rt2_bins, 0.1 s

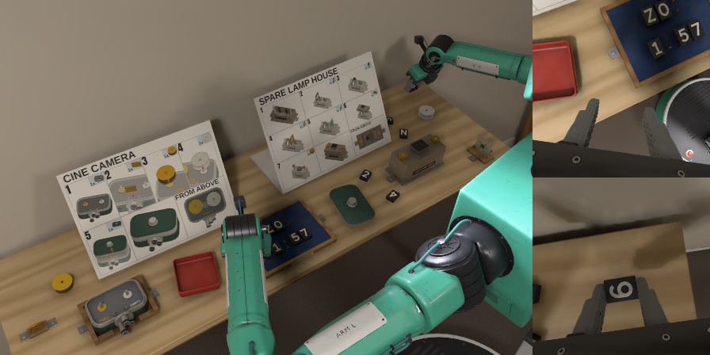R 727 -531 51, 38 -5 -92, -14 -99 0, 36. L 493 392 150, 26 -25 -93, -69 -72 1, 52. Base. Camera -171 884 1298, 53 -44 -73, -65 -76 -2

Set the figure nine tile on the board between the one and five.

0 124 137 145 128 128 135 186 128 128 128 128 128 128 136 128 128 128
